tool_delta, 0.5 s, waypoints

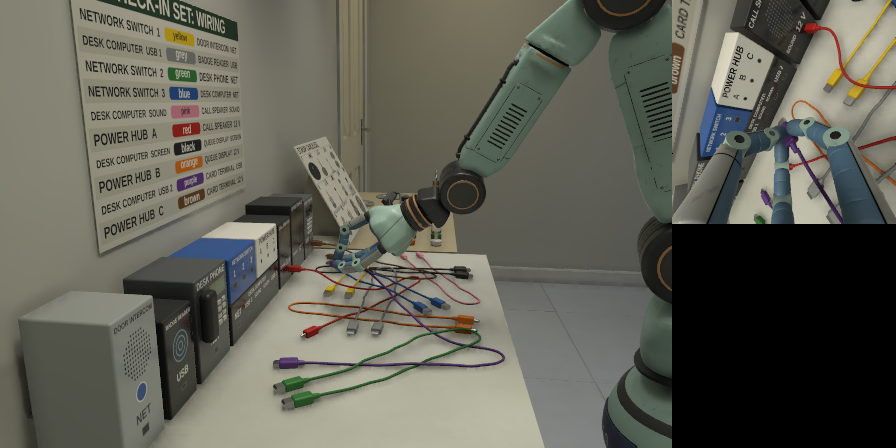R 5 278 942, -79 55 26, 52 83 -18, 7, tips 0 -4 144, 13 4 145, -15 5 145. Base. Camera 381, 0 22 98, 100 1 0

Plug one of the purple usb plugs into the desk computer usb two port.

R636507560502511507493t500505498i482495490m517495491 B500500500
